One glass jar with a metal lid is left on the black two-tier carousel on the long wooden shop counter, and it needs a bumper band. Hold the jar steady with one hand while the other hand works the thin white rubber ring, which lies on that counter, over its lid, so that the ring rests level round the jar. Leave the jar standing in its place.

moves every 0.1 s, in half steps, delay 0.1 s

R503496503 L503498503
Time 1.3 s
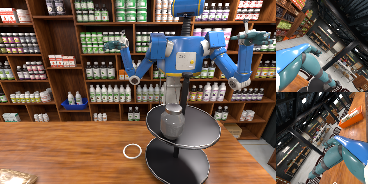C523 R469518463535505407407510465096t515488623i521606624m504606625e498592535 L619507396410506457456496590096t515512623i521394624m504394625e679578465

B500496499
B501485496
B503470492
B504458488
B504448485
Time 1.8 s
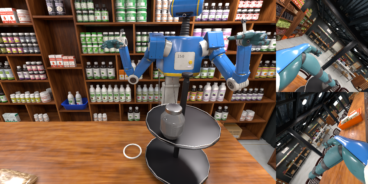C523 R463516464533505406406509467096t515488623i521606624m504606625e492592536 L612507394409505458458496591096t515512623i521394624m504394625e672578463

B504443484
B504441483
R498498506 B504444483
B504453486
B503463489
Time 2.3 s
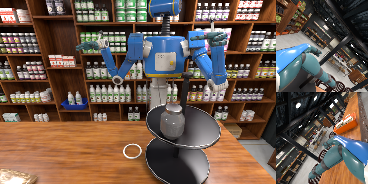C523 R422519468528505404404511473096t515488623i521606624m504606625e462592538 L566507389407507464464497593096t515512623i521394624m504394625e637578454

B502477493
B501490497
hold
hold
hold
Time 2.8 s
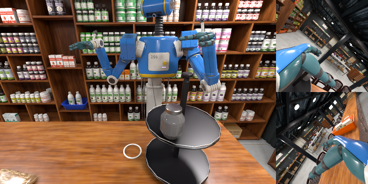C523 R416518469526505404404510474096t515488623i521606624m504606625e451592539 L559507388406506465465496594096t515512623i521394624m504394625e625578452

hold
hold
R488502502 L488496502 B500500500
Ri499500500m500493500
R505496504i497500500m500467494
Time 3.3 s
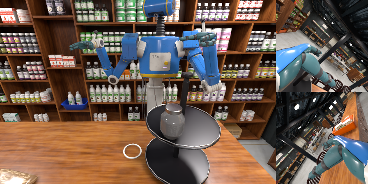C523 R414519469526505404404511474096t515488623i521606624m504605625e451592539 L557507388406507466465496594096t515512623i521394624m504394625e625578451

Ri495500500m501444473 L509498504
Ri495500500m502447456
Rm502469459
hold
Rm500497491
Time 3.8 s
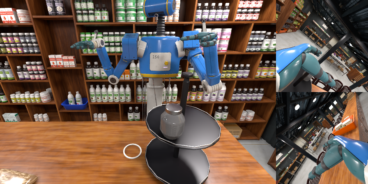C523 R415518469526505404404510475072t515488623i516605624m506544582e451592539 L559507388406506466465496594096t515512623i521394624m504394625e625578451

Rm500500494
hold
R504498502t500503501i500494501 Lt500498501i500502501m500503500
R513514488501492507500t500512501i500483498 L504504495500502500500t500495501i500503501m500502500
R526536474504482517500i500483497 L503514486501504498500t500498501i500502501m500502500
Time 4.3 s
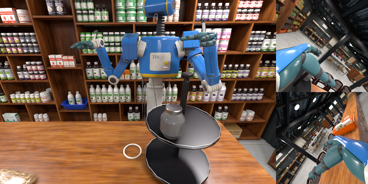C523 R415519469527505404404510474069t515489623i515602625m506544574e451592539 L558507388406506466465497594096t515511623i521395625m504395625e625578451

R535552462506474522500t500512500i500485490 L505524478501506498500m500501500
R537558457507472525500t500509496i501487484 L506530474500506496500
R538558455507472525500t500511490i501489487 L507532473500506496500
R540558456507472525500t500513483i501490492 L507532473500508496500
R540558456506472526500i501490498e526516478 L507536473502508496500
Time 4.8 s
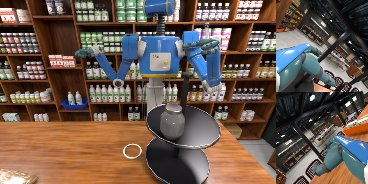C523 R424534458546518413412493452036t516509619i516576608m506544574e461598535 L559515381405510471471497596096t515510624i521398625m504396625e627580454

R540558456508472527500t501511491i501490500e522514479 L508538471502508496500
R540556456509472525500t501510496i500495500 L508536471500508496500
R540556456507472525500t501510499i500496500 L508534471500508496500
R538556455507472525500t500503500 L509536473502508496500
R540556456507472525500t500501499i501494498m500500498 L509538473502510496500
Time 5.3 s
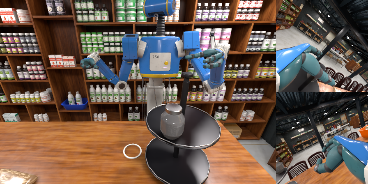C523 R435551446561536429431479431016t517524606i517566608m506544574e467602530 L560525373403514479478498598096t515510624i521398625m504396625e629581456

R540556456507472525500t501501500i500499500m500500501 L508538475500510496500
R541554454507472525500t501503500m500500501 L508536475500508496500
R541554454507472525500t501504500e493502475 L508536475500506496500
R541556454506472526500t500504498i501496498m500500499e494500474 L507538473500508496500
R541556454508472527500t500501500i500501500m501500500e491500475 L507538473502508496500
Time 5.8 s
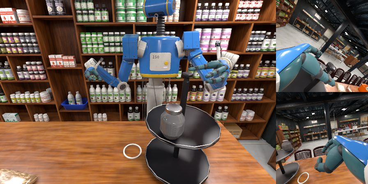C523 R446567433567555449458471414012t517527606i517565608m506543574e466602525 L561536366403518486486498599096t515510624i521398625m504396625e632580457

R541556454509474525500t500501500i500501500m500500501e486498475 L506538474502508496500
R541554454507474525500t500500501m500500501 L505538476500508496500
R541556454507472525500 L505538476500508496500
R542556455506472526500 L504538476500508496500
R542558455506472526500 L502538475502508496500
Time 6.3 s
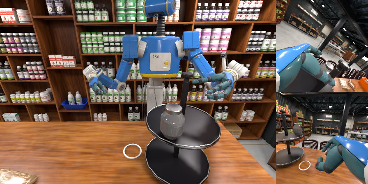C523 R456584421562573471488472405010t517529606i518565607m506543575e463602518 L563547359402521494494498600096t515510624i521398625m504396625e631579455

R542558455507472525500 L501538477502508496500
R542558457507474525500 L501538477500508496500
R542558457507474525500 L499538476500508494500
R542558457507472525500e493494449 L496540477500508494500
R542560457505472526500 L494538478500508496500
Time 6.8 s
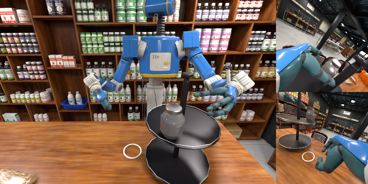C523 R467601409549587491519479404010t517529606i518565607m506543575e458600509 L562559352403526502502497600096t515510624i521398625m504396625e628577452

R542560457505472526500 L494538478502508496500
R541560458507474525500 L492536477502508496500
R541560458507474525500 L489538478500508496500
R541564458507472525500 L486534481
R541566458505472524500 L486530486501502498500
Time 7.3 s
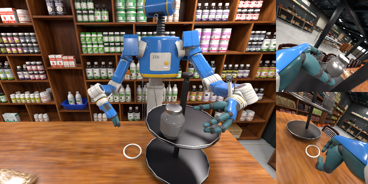C523 R477619398528596507547493412010t517529606i518565607m506543575e457597495 L560570345405529510509497600096t515510624i521398625m504396625e622573446

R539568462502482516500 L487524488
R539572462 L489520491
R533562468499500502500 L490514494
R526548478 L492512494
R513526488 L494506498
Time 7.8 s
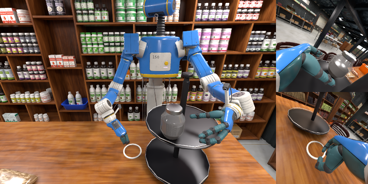C523 R485638388518598513557500418010t517529606i518565607m506543575e462595483 L556576342405529510510496599096t515510624i521398625m504396625e617571443

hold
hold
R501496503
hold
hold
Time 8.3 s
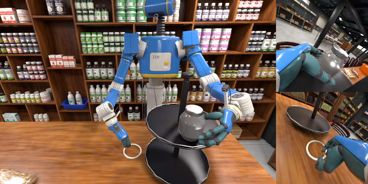C523 R486640387518598512556500417010t517529606i518565607m506543575e463596481 L555577342405529510510496599096t515510624i521398625m504396625e616571443

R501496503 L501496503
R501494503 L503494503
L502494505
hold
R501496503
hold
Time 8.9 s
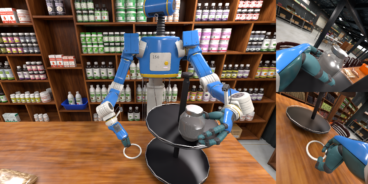C523 R487640387518598512556500417010t517529606i518565607m506543575e463596481 L556577342405529510510496599096t515510624i521398625m504396625e616571443

R505500504 L499500502500498500500t500503499i500496499m500497500
R514514512 L497506503500492500500
R521526517 L494512504500486500500
R515532515 L493514506500482500500
R508530507 L491512505498482499500
R503526503 L490510504499484502500
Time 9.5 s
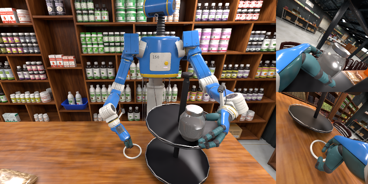C523 R490645389518598512556500417010t517529606i518565607m506543575e465597484 L554580342404530502501496600096t515512623i521394624m504394625e616575446

R502520501499500502500 L488508502499488502500
R500514500 L491506501
R501510503 L493502501
R501510503
L498500499
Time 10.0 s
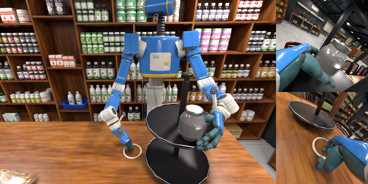C523 R490649389517598511556500417010t518529606i518565607m506543575e466597483 L552582342405529493492497600096t515512623i521394624m504394625e615579449

hold
Rt499499502
Ri499500501
hold
L499500497
Rt499499502 L500500496
hold
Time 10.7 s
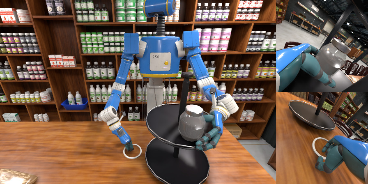C523 R490649389517598511556500417010t518529606i518565607m506543575e466597483 L551582342405529493492497600096t515512623i521394624m504394625e615579449

hold
Ri500500501
Rt499498502
R501508503t500504501i501495501
R500504504
R500502504t500505500i501495500
Rt500499500i500494500
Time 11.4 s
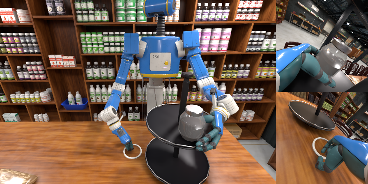C523 R490649389517598512556500417006t518531607i518561608m506543574e466598483 L551582341405529493492497600096t515512623i521394624m504394625e615579449

Ri500495500
Ri500495500
R498502504i501495500
Ri501495500
Rt500503499i500497498m500500499 Lt500499500
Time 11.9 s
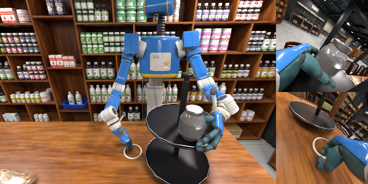C523 R490649389517598512556500417003t518530606i519554608m506543574e466598483 L552582341405529493492497600096t515513623i521394624m504394625e615579449

Rt501509497i501494496m500500497
Rt501513495i502491494
Rt501511496m500500497
Ri502490494m500500497 Lt500501500
Ri502489493m500500497
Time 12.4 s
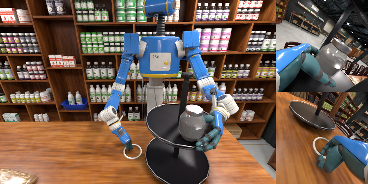C523 R490649389517598512556500417000t518534606i519553608m506543571e466598484 L551582341405529493492497600096t515512623i521394624m504394625e615579449

Rm500500497 Lt500486501i500512501m500508500
R502496501 Lt500483502i500516501m500512500
R502490501m500500497 Lt500489502i500514501m500512500
R501482503t500507496i501491494m500500497e505500498 Lt500504500i500504500m500512500
R499476502t500503498i500494496m500500497 Lt500497500m500499500
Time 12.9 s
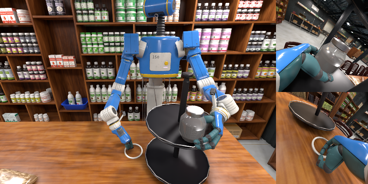C523 R490648389517598512556500417000t518535606i520553608m506543567e466598484 L551582341405529493492497600079t515500625i521408625m504405625e615579449

R501472503m500500497 Lt500490500i500503500
R501466503m500501498 Lt500486500i500506500m500497500
R501462503m500501498 Li500507500m500502500
R499462502m500501499 Lt501491500i500510501m500506500
R500464500 Lt501490500
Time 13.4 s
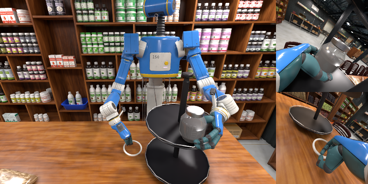C523 R490641389517598512556500417000t518535606i519553608m506544563e466597484 L551582341405529493492497600075t515496624i521408625m505406625e615579449

R502470501 Li500511500m499504500
R501482503
hold
hold
hold
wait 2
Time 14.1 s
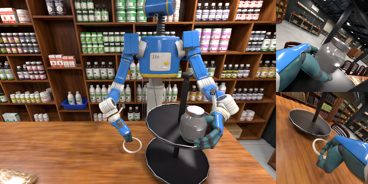C523 R490636389517598512556500417000t518535606i519553608m506545563e464597483 L551582341405529493492497600072t514496624i521409625m504410625e615579449

L501496507t502489501
hold
hold
hold
R497484503
R492468503
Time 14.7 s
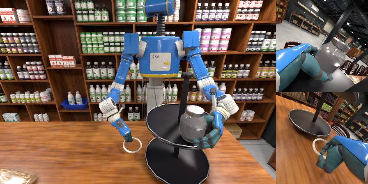C523 R490636389517598512556500417000t518535606i519553608m506545563e464597483 L551582341405529493492497600072t514496625i521409625m504410625e615579449

R486454503 L500494504
R484448502
R483434499t500502499
R484420496502502501500 Lt503489500i499510501
R487404490
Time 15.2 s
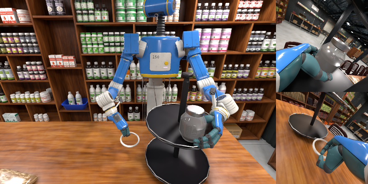C523 R486625389517598512556500417000t518535606i519553608m506545563e461595482 L551582341405529493492497600072t514496625i521409625m504410625e615579450

R492396488502502501500
R496392483502502501500e492466445
R503392477502502501500
R511394474502502501500
R518396471502502501500
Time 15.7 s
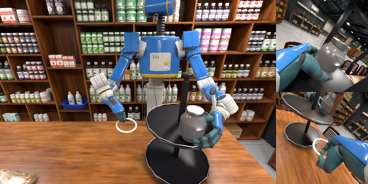C523 R484598384516598513554502416000t518535606i519553608m506545563e457587470 L551582342405529493492497600071t515495625i520408625m504410625e615579450

R526398469504502502500
R531400467 Lt502491500m500499500
R539404464501502503500 L503496503
R546406463
R555412460502504501500 Lt502490500i500512500
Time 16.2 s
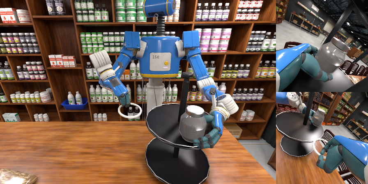C523 R490572375515598515553505415000t518535606i519553608m506545563e459572453 L551582341405529493492497600072t515496624i520408625m504410625e615579450

R562420459
R571428460
R579438459499502502500 Li501509500
R588450460501504503500
R593460463i502493495
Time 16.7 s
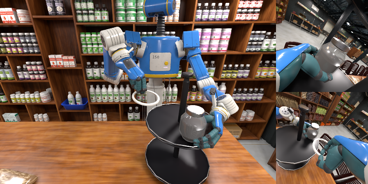C523 R507553363515598516551507414000t518535606i519553608m506545563e470554437 L551582341405529493492497600072t515497624i520409625m504410625e615579450

R596474466500502500500t500504498i502492493 Li500511501
R596486470t500505498i502491493
R590498476t500506497i501490492
R577504482t501507496i501489492
R561508488t501509495i503488491
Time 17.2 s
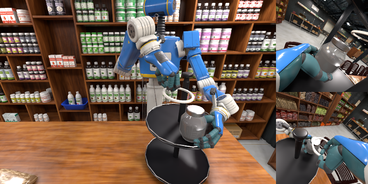C523 R532548353514597518550509414000t517534606i519553608m506545563e486542430 L552582341404529493492497600072t515496624i521409625m504410625e615579450

R549508492
R537506494t501505497i502491493
R529506497t500502499i501494495
R516502502
hold
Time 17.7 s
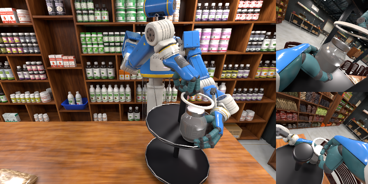C523 R545550350514597517550508414000t518534606i519553608m506545563e495538429 L552582341404529493492497600072t515496624i521409625m504410625e615579450

R497496503
hold
hold
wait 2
R498496506
R497496507
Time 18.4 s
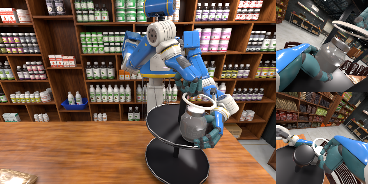C523 R546551350514598517550508414000t517535606i519553608m506545563e495538429 L552582341404529493492497600072t515496624i521409625m504410625e615579450

hold
hold
hold
R496512505504502500500
R493526506509502499500
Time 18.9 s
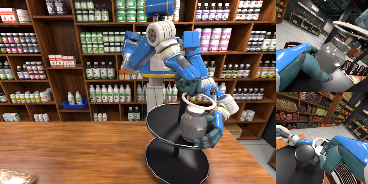C523 R545551350514597517550508413000t517535606i519553608m506545563e495539429 L552582341404529493492497600072t515496624i521409625m504410625e615579450

R494532504511500500500
R497526503509500499500
R498520504
R500514506503500499500
R500508506
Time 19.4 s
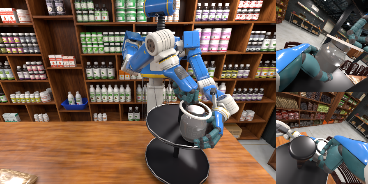C523 R545558350515596524549514414000t517535606i519553608m506545563e496540430 L552582341404529493492497600072t515496624i521409625m504410625e615579450

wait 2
R498496504
hold
R500496504496500498500
R500496504493500495500
hold
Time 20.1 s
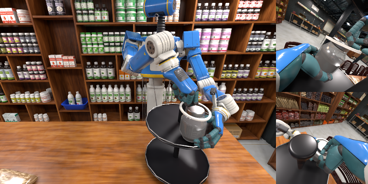C523 R545559350516596523549513414000t517535606i519553608m506545563e495542430 L552582341404529493492497600072t515496624i521409625m504410625e615579450

R498496504
hold
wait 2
Rt500501499i501495496
Rt500501500i500498499
Rt500499500i500501500
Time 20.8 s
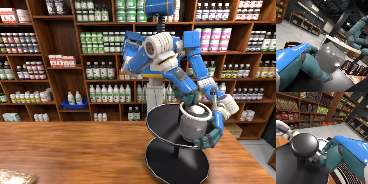C523 R545559350517596522549511414000t517535606i519553608m506545563e495543430 L552582341404529493492497600072t515496624i521409625m504410625e615579450

Rt500496500i500503500
Rt500494500i499506499
Rt499489501i498515500m500499505
Rt499493501i498514500m500498507 Li500509500
Rt500496500m500499509
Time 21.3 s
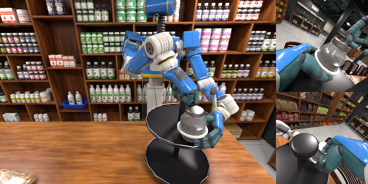C523 R545559350517596522549511414008t517528606i518559607m506544564e495543430 L552582341404529493492497600072t515496624i521409625m504410625e615579450

hold
Rm500501504 Li500511501
Rm500500502
Rm500500502
R498496504500502500500
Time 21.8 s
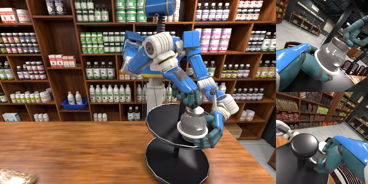C523 R545559350517596522549511414017t517524606i517569608m506543573e495543430 L552582341404529493492497600072t515496624i521409625m504410625e615579450

R499486502500508489500
R498478499498512478500
R500474496498516473500
R501476492501516472500
R505480489501516472500
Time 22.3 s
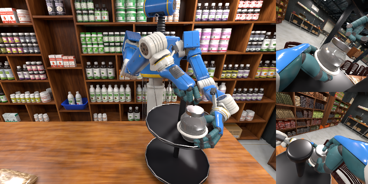C523 R546555349533592519542504409017t517524606i517570608m506543574e493546431 L552582341404529493492497600072t515496624i521409625m504410625e615579450

R508486486499516471500e490514504
R511488485499516471500e483512504
R509490484498516473500e486510503
R509492482499514476500e497506501
R512494481499512480500
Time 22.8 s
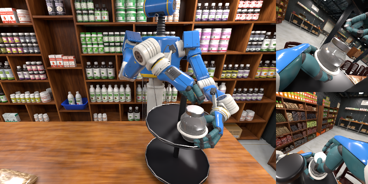C523 R549552344558581512528494404017t517524606i517570608m506543574e491550432 L552582341405529493492497600072t515496624i521409625m504410625e615579450

R509494489
hold
R500496504
hold
R498494506t499495500i499506500 Lt502492500i500507500
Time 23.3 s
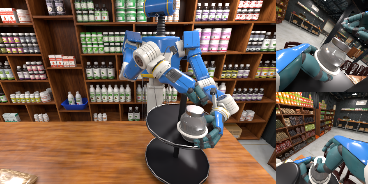C523 R551552341563577509524493403017t517524606i517570608m506543574e491550433 L552582341404529493492497600072t515496624i521409625m504409625e615579450

R496486505t497488507i498514508 Lt501497500i500503500
R492476503t497487509 Lt500501500i500499500m500499500
R477472504t498489508i499509507 Lt500503500i500497500m500496500
R455472505 Lt500505500i500495500m500494500
R429474505 Lt501514499i500487499m500485499
